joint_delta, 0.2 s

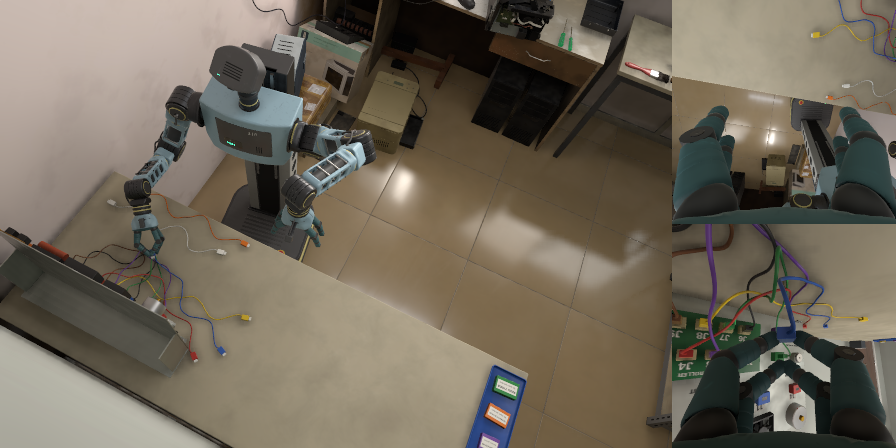R joints 0 19 2 122 40 -67 -109, 531 -201 124, 72 41 -55, -49 87 0, 10, tips 19 -11 129, 19 16 130, -19 5 130, -19 -4 130. L joints 153 40 -129 74 -50 109 -65, 454 299 461, 0 0 -100, 0 -100 0, 112, tips 19 66 131, 19 -66 131, -19 -66 131, -19 66 131. Torso joints 645. Base. Camera 1056 475 1730, -46 -6 -89, -28 96 8

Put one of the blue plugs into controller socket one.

R565433428513302458644490t500533478i501451451m500456452r500544451 L500500500499500500499500 B500500500
